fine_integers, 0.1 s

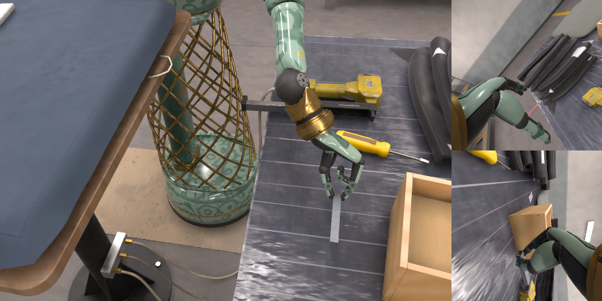R 425 -575 90, -2 -55 -84, 100 -4 0, 2, tips 13 28 104, 13 49 105, 6 38 53. L 452 -55 391, 0 0 -100, -100 0 0, 81, tips 13 10 103, 18 -89 104, 3 -89 105. Camera 356 -1007 654, -19 66 -73, 98 20 -7
42509,-57465,9009,19339,18576,-5793,242,1302,2845,10404,1322,4915,10521,558,3778,5282,45188,-5550,39119,-22208,22218,60,8060,1269,1028,10333,1783,-8899,10428,347,-8947,10526

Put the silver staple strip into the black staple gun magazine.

42490,-57455,11039,19337,18572,-5803,47,1390,3631,10209,1442,4090,10236,554,3727,5329,45212,-5527,41107,-22208,22223,52,8060,1269,1028,10332,1783,-8899,10428,347,-8947,10526
